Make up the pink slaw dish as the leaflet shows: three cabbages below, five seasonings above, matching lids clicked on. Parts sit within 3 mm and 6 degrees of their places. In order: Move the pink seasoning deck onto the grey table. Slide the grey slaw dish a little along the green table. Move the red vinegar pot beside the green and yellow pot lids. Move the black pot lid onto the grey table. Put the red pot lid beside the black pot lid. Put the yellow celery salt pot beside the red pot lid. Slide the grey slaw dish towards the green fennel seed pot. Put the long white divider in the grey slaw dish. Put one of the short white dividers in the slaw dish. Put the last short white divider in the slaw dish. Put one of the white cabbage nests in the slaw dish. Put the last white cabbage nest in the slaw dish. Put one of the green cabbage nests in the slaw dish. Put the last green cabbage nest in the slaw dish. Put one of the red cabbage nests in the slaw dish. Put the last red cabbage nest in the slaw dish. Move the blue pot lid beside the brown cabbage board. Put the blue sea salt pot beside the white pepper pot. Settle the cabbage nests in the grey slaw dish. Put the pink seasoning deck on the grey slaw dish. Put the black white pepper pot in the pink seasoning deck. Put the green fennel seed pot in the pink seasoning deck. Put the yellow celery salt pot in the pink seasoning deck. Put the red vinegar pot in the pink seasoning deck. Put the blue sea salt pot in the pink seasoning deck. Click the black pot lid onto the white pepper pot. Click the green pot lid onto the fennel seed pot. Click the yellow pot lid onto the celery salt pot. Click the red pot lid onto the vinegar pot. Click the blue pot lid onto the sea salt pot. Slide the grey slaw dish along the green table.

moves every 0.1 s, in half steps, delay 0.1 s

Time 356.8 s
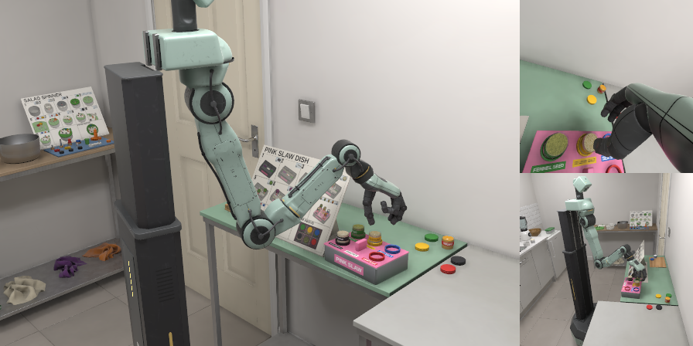C519 R591688668500600500599500515047t519523649i531589650m509589650r487548578e492680641

R596518515500496500500
R596520515
R597520513499498497500
R597520513
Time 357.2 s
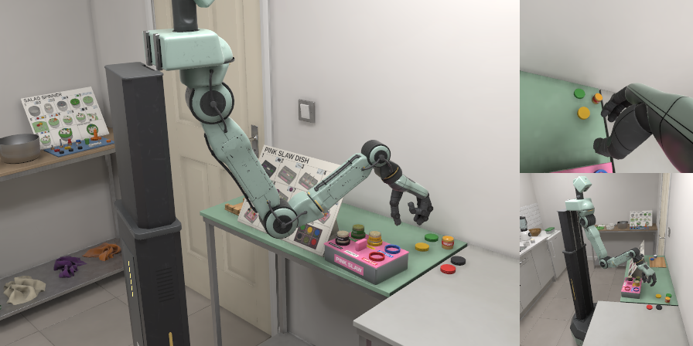C519 R613691671499600500599501517047t519523649i531589650m509589650r487548579e508674644

R596518515502498497500
R596518515502496497500
R592518514
R586518513499498497500
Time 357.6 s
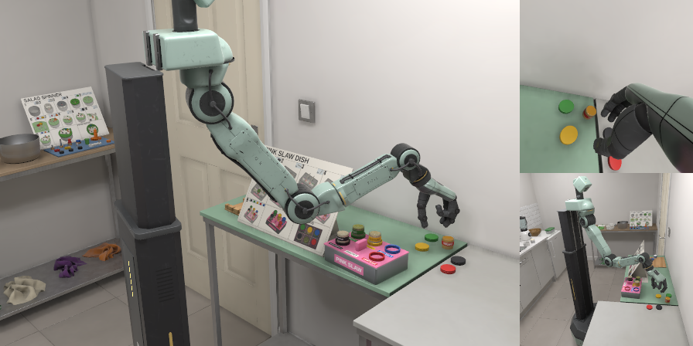C519 R634695674499600500598501519047t519524649i531589650m509589650r487548579e524664646

R568514510
R549510507
R527506504
hold
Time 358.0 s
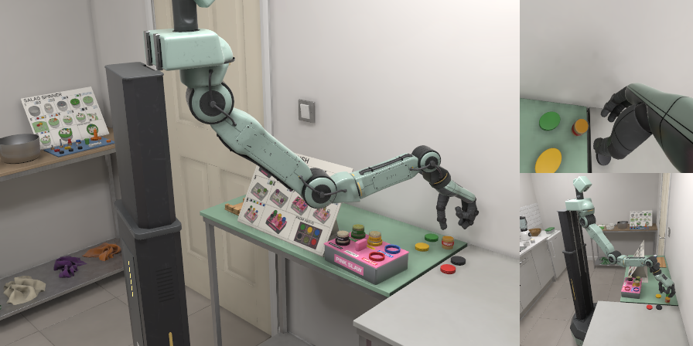C519 R648698676499600499598502520047t519524649i531589650m509589650r487548579e536653648

hold
R499502502
hold
hold
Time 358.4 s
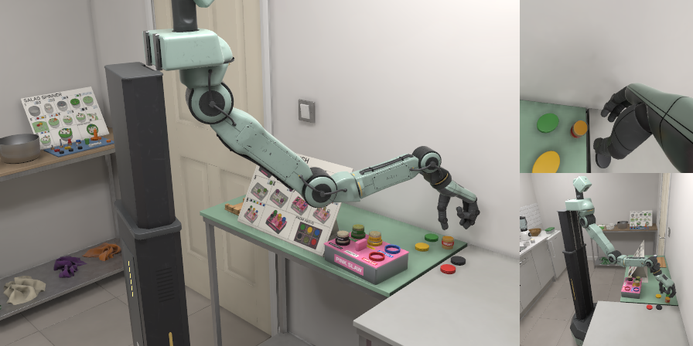C519 R649698676500600500598500520047t519524649i531589650m509589650r487548579e537653648

hold
hold
R498512511t500502500i500498500m500498500
R494524523
R492536533501498498500t500501500
